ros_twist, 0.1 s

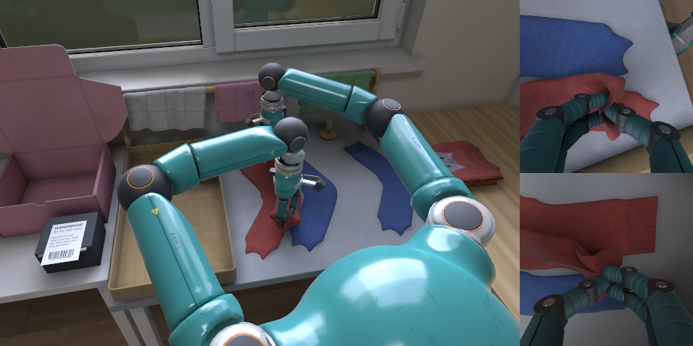R 651 -180 70, 0 -2 -100, 100 2 0, 0, tips 0 -5 142, 12 4 143, -12 7 145. L 409 -63 72, 0 0 -100, -62 79 0, 0, tips 0 6 142, 12 -6 144, -12 -7 144. Base. Camera -66 301 721, 64 -39 -65, -52 -85 0

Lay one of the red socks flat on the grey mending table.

right_twist: {linear: {x: 0.022, y: 0.068, z: -0.037}, angular: {x: 0.00, y: 0.00, z: 0.00}}
right_gripper: {position: 0.000}
right_thumb: {thumb_x: 0.000, thumb_y: 0.000, thumb_z: 0.000}
right_index: {index_x: 0.000, index_y: 0.000, index_z: 0.000}
right_middle: {middle_x: 0.000, middle_y: 0.000, middle_z: 0.000}
left_twist: {linear: {x: 0.021, y: 0.071, z: -0.035}, angular: {x: 0.00, y: 0.00, z: 0.00}}
left_gripper: {position: 0.000}
left_thumb: {thumb_x: 0.000, thumb_y: 0.000, thumb_z: 0.000}
left_index: {index_x: 0.000, index_y: 0.000, index_z: 0.000}
left_middle: {middle_x: 0.000, middle_y: 0.000, middle_z: 0.000}
cmd_vel: {linear: {x: 0.000, y: 0.000}, angular: {z: 0.00}}
